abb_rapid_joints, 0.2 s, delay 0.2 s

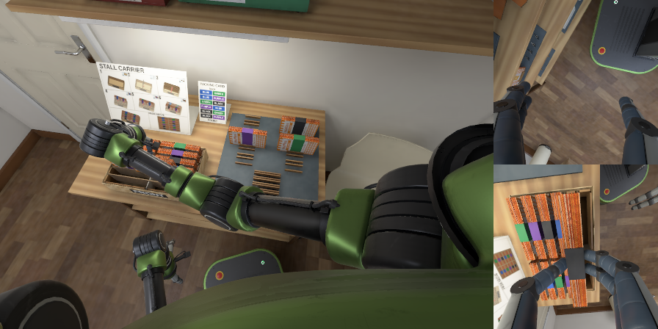R joints -50 41 67 -38 -93 -112, 539 214 247, 1 3 -100, -91 42 1, 20, tips 0 -19 145, 12 18 147, -12 18 146. L joints 6 -30 110 0 -110 0, 222 232 -12, 17 3 -98, -98 -10 -18, 126, tips 0 75 145, 12 -74 147, -12 -74 147. Torso joints 718. Base. Head -15 62. Camera 89 -27 904, 45 -12 -88, -26 -97 -1
T_ROB_R: MoveAbsJ [-49.6,40.7,67.0,-37.7,-93.3,-111.9], vmax, fine, tool0;
T_ROB_R: g_MoveTo 19.9;
T_ROB_R: Set_thumb [0.0,-18.8,145.4];
T_ROB_R: Set_index [11.5,18.1,146.6];
T_ROB_R: Set_middle [-11.5,18.4,146.5];
T_ROB_L: MoveAbsJ [5.9,-30.2,109.9,-0.2,-109.7,-0.1], vmax, fine, tool0;
T_ROB_L: g_MoveTo 126.1;
T_ROB_L: Set_thumb [0.0,75.2,145.4];
T_ROB_L: Set_index [11.5,-74.1,146.5];
T_ROB_L: Set_middle [-11.5,-74.1,146.5];
Set_torso [717.7];
Set_base [0.0,0.0,0.0];
Set_head [-15.1,62.2];

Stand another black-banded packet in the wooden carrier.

T_ROB_R: MoveAbsJ [-49.6,40.3,68.0,-37.7,-93.6,-112.2], vmax, fine, tool0;
T_ROB_R: g_MoveTo 5.0;
T_ROB_R: Set_thumb [0.0,-8.3,142.1];
T_ROB_R: Set_index [11.5,8.6,143.1];
T_ROB_R: Set_middle [-11.5,10.0,143.9];
T_ROB_L: MoveAbsJ [5.4,-30.3,110.1,0.0,-109.7,0.4], vmax, fine, tool0;
Set_base [39.1,84.5,0.1];
